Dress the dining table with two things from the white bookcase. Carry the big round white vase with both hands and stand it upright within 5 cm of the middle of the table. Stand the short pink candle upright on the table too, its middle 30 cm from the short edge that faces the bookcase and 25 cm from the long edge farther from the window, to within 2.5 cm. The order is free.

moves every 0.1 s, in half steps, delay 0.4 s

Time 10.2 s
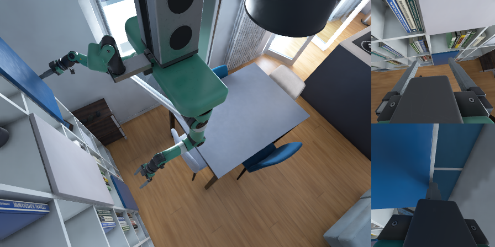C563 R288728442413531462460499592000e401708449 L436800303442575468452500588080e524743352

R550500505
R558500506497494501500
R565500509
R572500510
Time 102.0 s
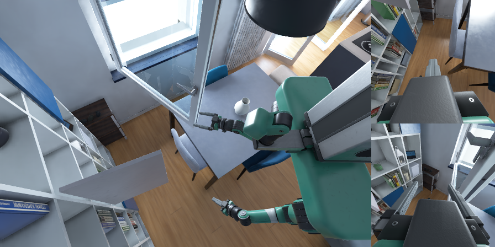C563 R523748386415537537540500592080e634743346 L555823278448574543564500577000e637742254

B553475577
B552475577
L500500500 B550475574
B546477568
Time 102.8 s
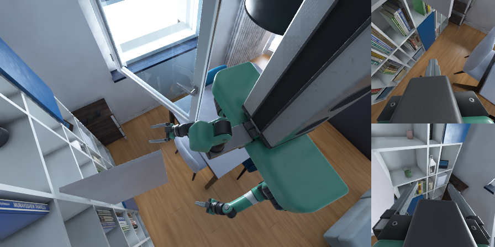C563 R454748357407537500500500600080e573743365 L526822271435574519527500596000e613742282

B509495514
B504495506
B504487507
B509475515
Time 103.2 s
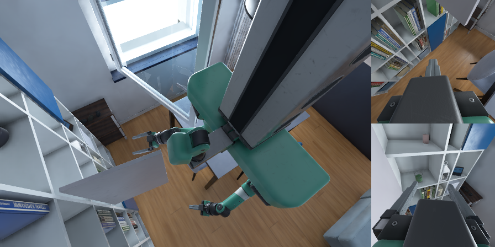C563 R434748340408537487486500599080e548743366 L517822266433574509513500599000e600742290

B514462523
B518452530
B521445534
B523442537
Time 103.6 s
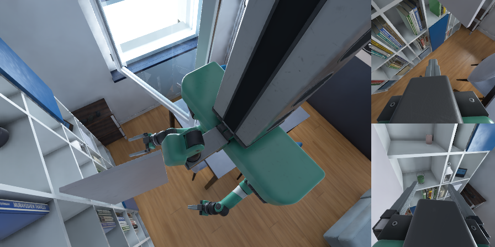C563 R429748339409537484483500599080e542743367 L515822267433574507510500599000e597742292

B524441537
B523443536
B520448533
B517456528
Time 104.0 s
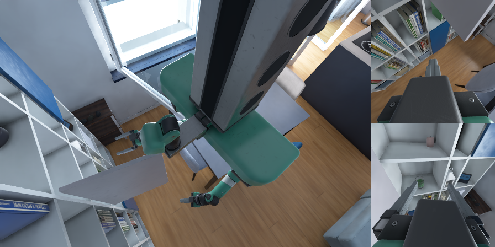C563 R410748341410537476474500597080e522743377 L501822277433574501501500600000e582742308

B513466522
B508478514
B503490506
hold
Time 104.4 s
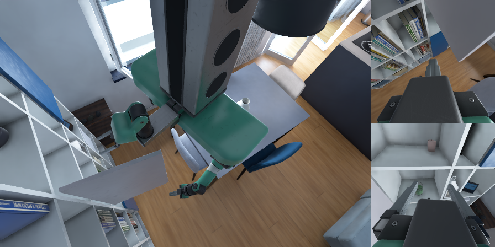C563 R387748340413537467464500593080e494743388 L485822286433574494491500600000e561742326

hold
hold
hold
hold
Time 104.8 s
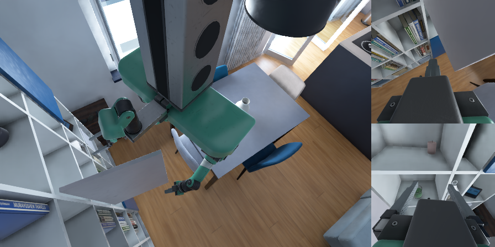C563 R379748340415537463461500592080e481743392 L479822289433574492487500599000e552742333

R486494492499500502500
R471486482498500504500
R445476466498500506500
R424466454496498509500
R406460444495498511500
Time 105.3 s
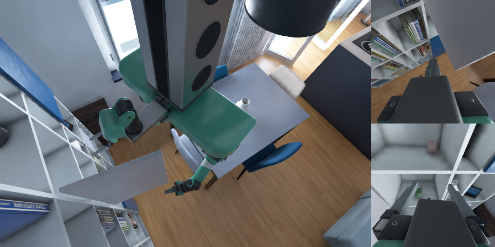C563 R379748340415537464461500592080e482743392 L479822289433574492488500599000e552742333

R399458441495498511500
R395460440
R392466441498498506500
R389472444
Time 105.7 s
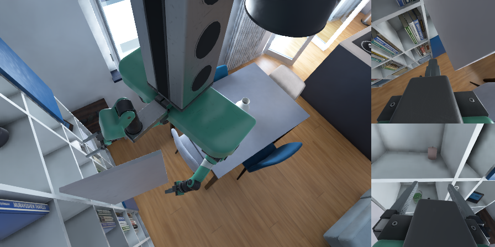C563 R370745334413533463460500592080e474745388 L479822289433574492488500599000e552742333

R388478447500500500500
R385484449502500496500
R385490449503500493500
R387498449505500487500
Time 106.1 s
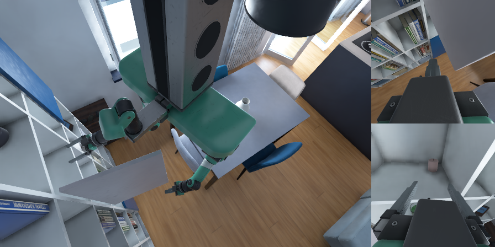C563 R354739325412529461460500591080e458746378 L479822289433574492488500599000e552742333

R392504452506500485500
R410506461506500485500
R432506470505500489500
R459506483
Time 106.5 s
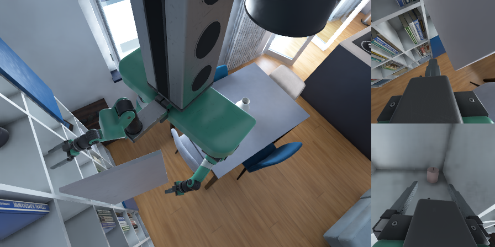C563 R335736317413531461459500591080e440742368 L479822289433574492488500599000e552742333

R480504492
hold
hold
hold
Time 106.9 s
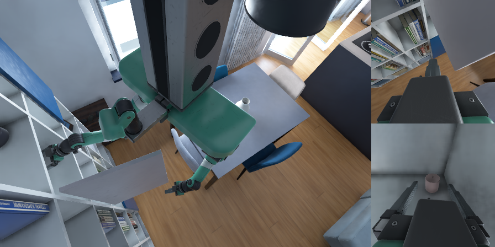C563 R321737310415538462459500591080e425733361 L479822289433574492488500599000e552742333

hold
hold
hold
R501502498
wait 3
R491510496502500494500
R482520491505500487500
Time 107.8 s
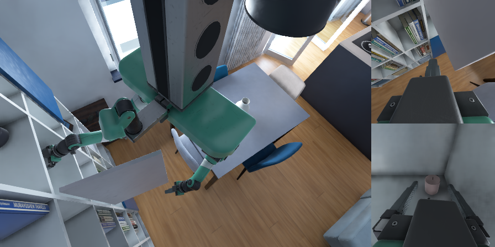C563 R320737310416539463459500591080e423731360 L479822289433574492488500599000e552742333

R467534484508500480500
R457544478513500473500
R453546478515500469500
R454542479515500469500
R458536481511500472500
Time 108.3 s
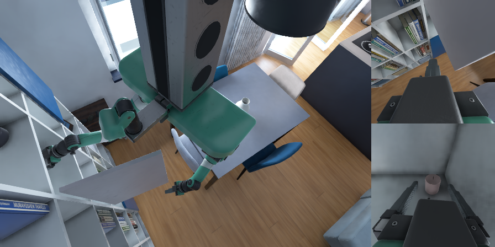C563 R319739309417541463459500591080e422730359 L479822289433574492488500599000e552742333

R462530482508500480500
R469522485506500485500
R478514491
R487508495
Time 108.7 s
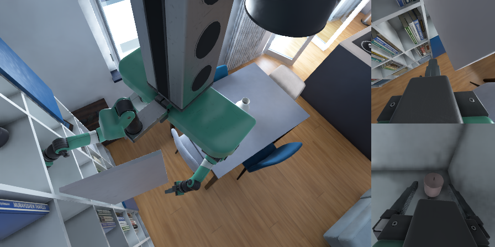C563 R311746306424556466459500591080e412720354 L479822289433574492488500599000e552742333

R494504498
hold
hold
hold
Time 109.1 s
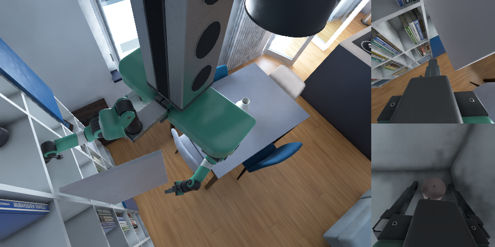C563 R306750303430564469459500591080e403706350 L479822289433574492488500599000e552742333

R500500500500500500460
R500500500500500500460
R500500500500500500460
R500500500500500500460
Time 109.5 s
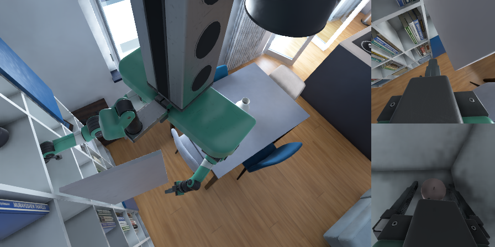C563 R305750303430565469459500591080e402703350 L479822289433574492488500599000e552742333

R500500500500500500460
R500500500500500500490
R500500500500500500490
R502496501500500500490
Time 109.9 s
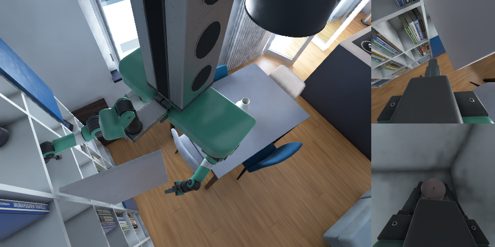C563 R305750303430565469459500591051e402703350 L479822289433574492488500599000e552742333

R506490502499500502500
R517482507498500506500
R533476514495500511500
R556474523492500520500
R577476534489500528500
R593478542484500533500
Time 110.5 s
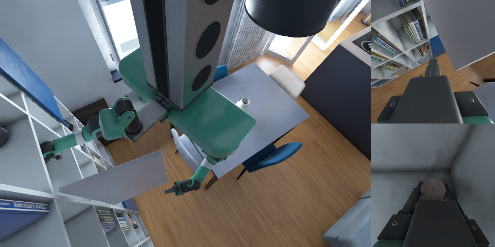C563 R305749303430564469459500591051e402704350 L479822289433574492488500599000e552742333

R604480547484500533500
R610484549486500529500
R613488551490500524500
R612490553492500520500
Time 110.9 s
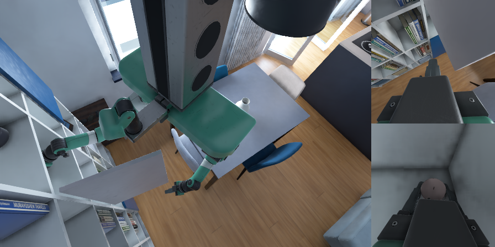C563 R314746307424555466459500591051e412720354 L479823289433574492488500599000e552742333

R613492551493500517500
R613492551495500513500
R613494551495500511500
R611498556497502507500
